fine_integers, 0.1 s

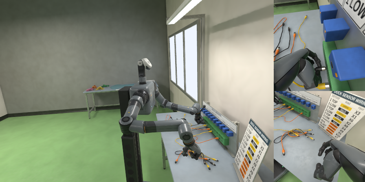R 418 -451 195, -37 17 -91, 89 34 -30, 12, tips 17 26 108, 26 66 109, 6 44 75, -13 41 67. L 580 344 65, 54 -20 -82, 43 -77 47, 0, tips 13 -36 107, 25 -57 111, 6 -45 64, -14 -43 57. Base. Camera 406 -1436 849, -27 94 -22, 96 26 -9
41799,-45104,19494,-15955,-22082,1127,1200,1736,2645,10767,2568,6597,10932,560,4392,7495,-1312,4055,6700,57963,34422,6504,25672,7967,6787,0,1295,-3632,10682,2480,-5713,11095,560,-4492,6358,-1354,-4261,5652,0,0,0

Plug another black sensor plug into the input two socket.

41950,-45237,19364,-15938,-22062,1130,1206,1685,2565,10725,2580,6593,10937,560,4337,7449,-1322,4062,6700,58867,34044,7069,25613,7775,6948,0,2101,-5646,9451,2279,-3301,9182,560,-4494,6351,-1343,-4265,5645,5,0,-5
